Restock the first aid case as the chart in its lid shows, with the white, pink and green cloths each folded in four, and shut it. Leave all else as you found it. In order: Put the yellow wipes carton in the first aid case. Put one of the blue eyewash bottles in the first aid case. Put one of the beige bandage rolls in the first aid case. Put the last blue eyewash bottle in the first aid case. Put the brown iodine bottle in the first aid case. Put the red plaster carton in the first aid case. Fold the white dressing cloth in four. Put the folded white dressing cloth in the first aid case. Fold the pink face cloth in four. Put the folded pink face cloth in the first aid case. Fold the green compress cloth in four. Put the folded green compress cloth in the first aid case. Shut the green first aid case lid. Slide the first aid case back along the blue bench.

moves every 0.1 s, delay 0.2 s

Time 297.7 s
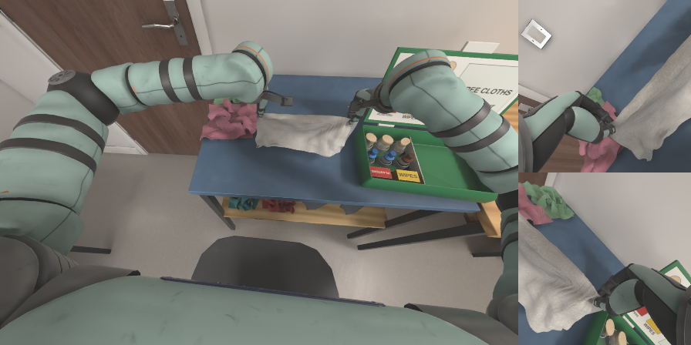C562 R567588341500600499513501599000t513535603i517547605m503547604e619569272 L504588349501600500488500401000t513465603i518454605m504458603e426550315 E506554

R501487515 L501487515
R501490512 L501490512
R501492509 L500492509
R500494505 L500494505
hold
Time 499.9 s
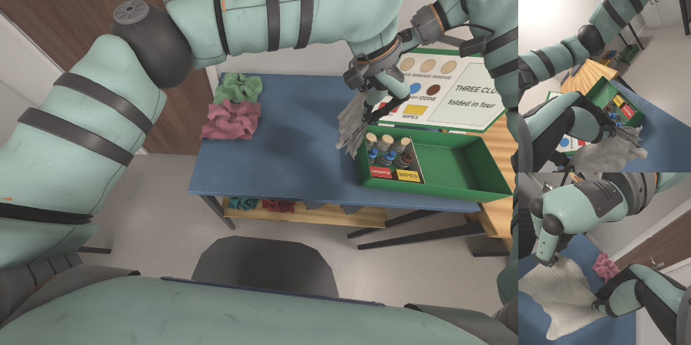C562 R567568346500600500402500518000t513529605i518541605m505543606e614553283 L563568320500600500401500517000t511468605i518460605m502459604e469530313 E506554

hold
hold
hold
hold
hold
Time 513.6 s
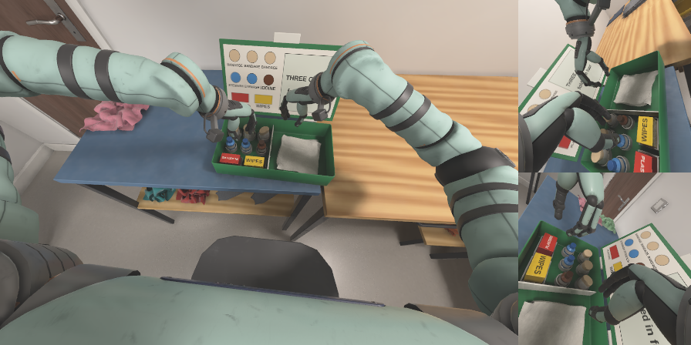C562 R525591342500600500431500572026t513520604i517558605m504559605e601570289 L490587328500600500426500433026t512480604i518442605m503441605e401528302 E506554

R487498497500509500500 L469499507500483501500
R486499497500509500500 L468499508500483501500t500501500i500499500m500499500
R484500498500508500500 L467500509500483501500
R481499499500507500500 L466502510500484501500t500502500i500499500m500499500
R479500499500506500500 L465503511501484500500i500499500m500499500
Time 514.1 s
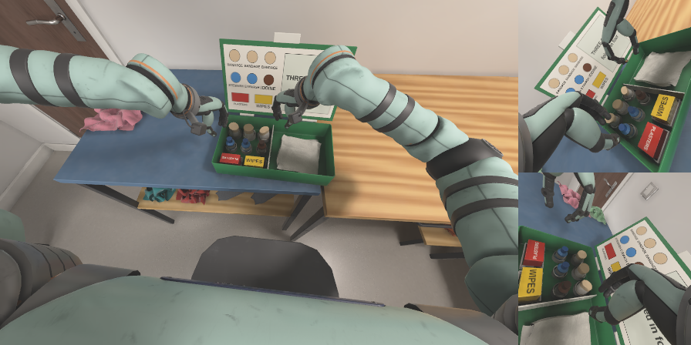C562 R519591341500600499446500584026t513520604i517558605m504559605e596569292 L473587333500600500453500412026t512480604i518441605m503441605e392526293 E506554

R478500499501506500500 L466504512501484500500
R479500499501505500500 L469504512500486501500e493498490
R482500500500504500500 L475503510500489501500
R487500500500503500500 L482501507500492500500
R492499499500502500500 L488501504500494500500
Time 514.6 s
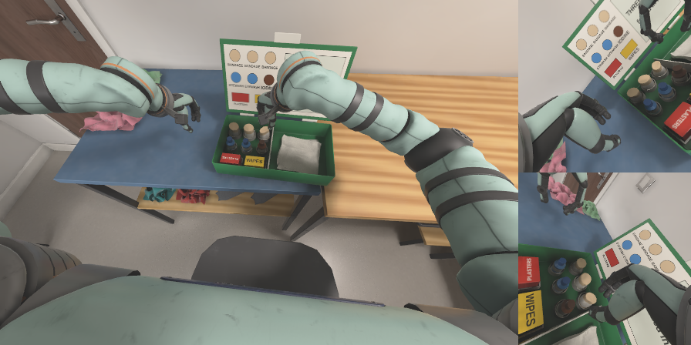C562 R507591341500600500456500590026t513520604i517558605m504559605e586568297 L454590340500600500481500402029t512482604i518440605m503440605e385526285 E506554

R496498499 L495500501
hold
L501498499
hold
hold
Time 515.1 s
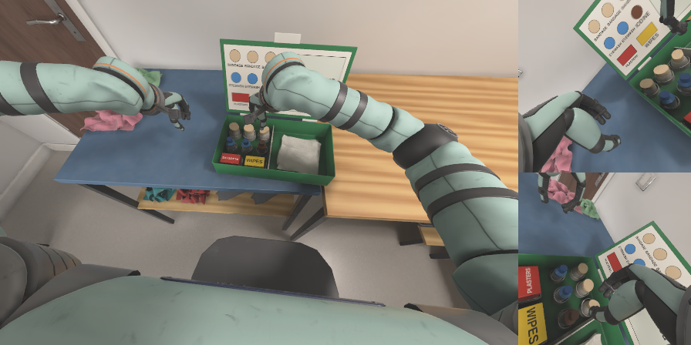C562 R502592342500600499459501591026t513520604i517558605m504559605e581567299 L448591342500600500490500401029t512482604i518440605m503440605e384526283 E506554

hold
R502499499 L502498499
L503498499
R502498498
hold
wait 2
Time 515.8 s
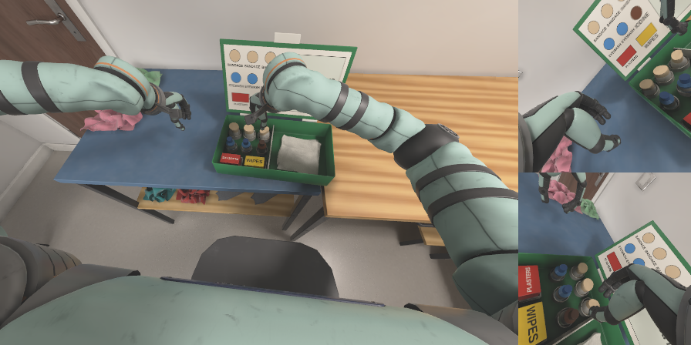C562 R503592341500600499459501591026t513520604i517558605m504559605e581567299 L449591342500600500490500401029t512482604i518440605m503440605e384526283 E506554

B500504500
B500511500
B500520500
B500528499
B500536499
B500543500
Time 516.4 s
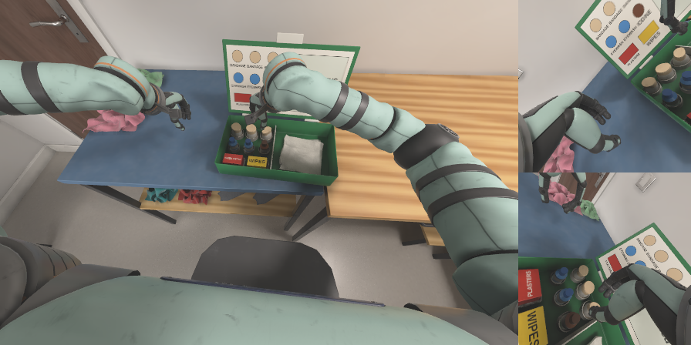C562 R502592341500600499459500591026t513520604i517558605m504559605e579567299 L448590342499600500490500401029t512482604i518440605m503440605e382526283 E506554

B500550500
B500556499
B501560499
B501564499
B500566499
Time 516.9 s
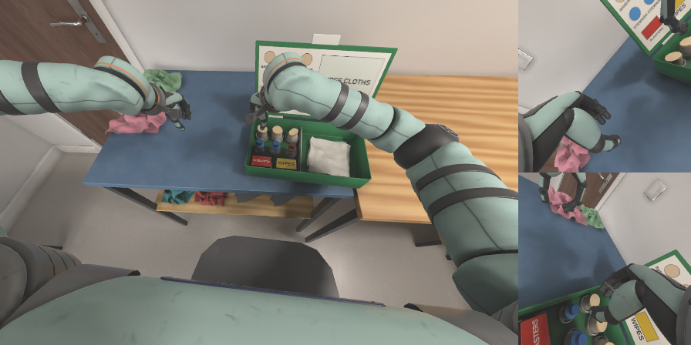C562 R503592341500600499459501591026t513520604i517558605m504559605e581567299 L448591342500600500490500401029t512482604i518440605m503440605e383526283 E506554

B500568499
B500569500
B500569500
B500567499
B501564499
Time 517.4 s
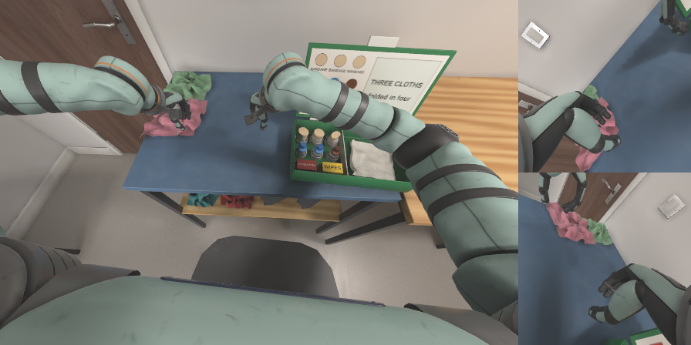C562 R503592341500600499459501591026t513520604i517558605m504559605e581567299 L449591342500600500490500401029t512482604i518440605m503440605e384526283 E506554

B501561499
B500556499
B500551499
B500544500
B500537500
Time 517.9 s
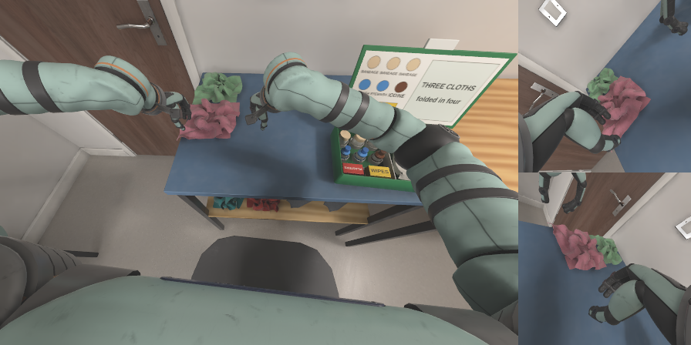C563 R503592341500600499459501591026t513520604i517558605m504559605e582567298 L449591342500600499490499401029t512482604i518440605m503440605e385526283 E506554

B500529500
B500521500
B500513500
hold
hold
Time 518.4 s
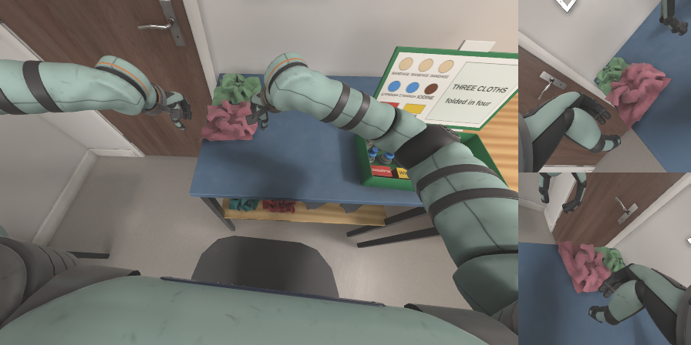C562 R504592341500600499459501591026t513520604i517558605m504559605e583567299 L450591342500600499490500401029t512482604i518440605m503440605e385526283 E506554

B500500500
L501498500500503500500
L499499501500505500500
L500500502500508500500
L503500503500511500500
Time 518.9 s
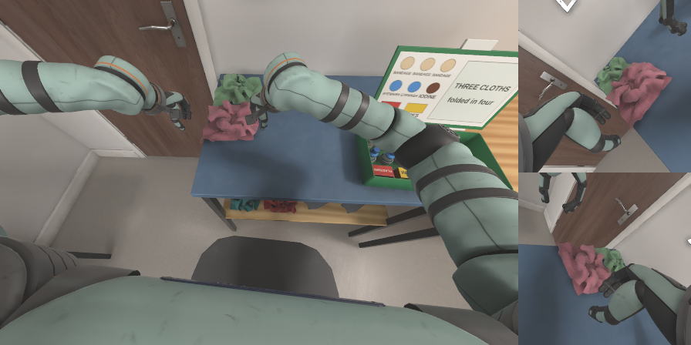C562 R503592341500600499459501591026t513520604i517558605m504559605e581567299 L449590342500600500488499401029t512482604i518440605m503440605e383526283 E506554

L505501504500512500500
L505502504501513500500
L504503505501513500500
L503504505500513500500
L504505504500513500500
